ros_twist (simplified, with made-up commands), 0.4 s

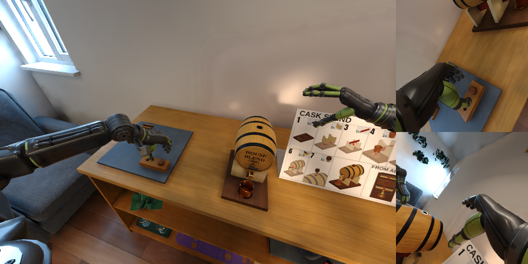R 644 -193 318, 24 78 -57, 18 55 82, 96, tips 15 -13 123, 21 106 124, 4 107 125, -13 106 121, -27 102 104. L 471 315 109, 6 12 -99, -87 50 0, 56, tips 15 -11 124, 21 -82 125, 4 -82 125, -12 -83 122, -27 -85 109. Base. Head 18 39. Camera 105 28 576, 74 25 -63, 31 -95 0

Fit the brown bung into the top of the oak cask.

right_twist: {linear: {x: 0.000, y: 0.000, z: 0.000}, angular: {x: 0.00, y: 0.00, z: 0.00}}
right_gripper: {position: 0.096}
right_thumb: {thumb_x: 0.000, thumb_y: 0.000, thumb_z: 0.000}
right_index: {index_x: 0.000, index_y: 0.000, index_z: 0.000}
right_middle: {middle_x: 0.000, middle_y: 0.000, middle_z: 0.000}
right_ring: {ring_x: 0.000, ring_y: 0.000, ring_z: 0.000}
right_little: {little_x: 0.000, little_y: 0.000, little_z: 0.000}
left_twist: {linear: {x: 0.004, y: 0.004, z: -0.045}, angular: {x: 0.01, y: -0.02, z: 0.00}}
left_gripper: {position: 0.046}
left_thumb: {thumb_x: 0.000, thumb_y: -0.011, thumb_z: 0.000}
left_index: {index_x: 0.000, index_y: 0.013, index_z: 0.000}
left_middle: {middle_x: 0.000, middle_y: 0.013, middle_z: 0.001}
left_ring: {ring_x: 0.000, ring_y: 0.012, ring_z: 0.000}
left_little: {little_x: 0.000, little_y: 0.015, little_z: -0.001}
cmd_vel: {linear: {x: 0.000, y: 0.000}, angular: {z: 0.000}}
head: {pan: 0.00, tilt: 0.00}
